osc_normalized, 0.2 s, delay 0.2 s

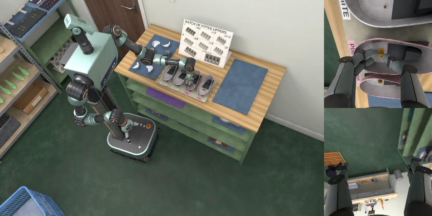R 361 -254 166, 37 0 -93, 26 96 10, 126, tips 0 -75 146, 12 74 147, -12 74 147. L 568 315 55, -1 -3 -100, 21 98 -3, 18, tips 0 18 146, 12 -17 146, -12 -17 146. Base. Camera 977 -771 1726, -28 42 -86, 93 35 -14

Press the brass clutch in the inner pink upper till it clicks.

[0.000, 0.000, 0.000, 0.000, 0.000, 0.000, -1.00, 0.000, 0.000, 0.000, 0.000, 0.000, 0.000, 0.000, 0.000, 0.000, -0.015, 0.001, -0.067, 0.000, 0.000, 0.000, 0.71, 0.000, 0.000, 0.000, 0.000, 0.000, 0.000, 0.000, 0.000, 0.000, 0.000, 0.000, 0.000]
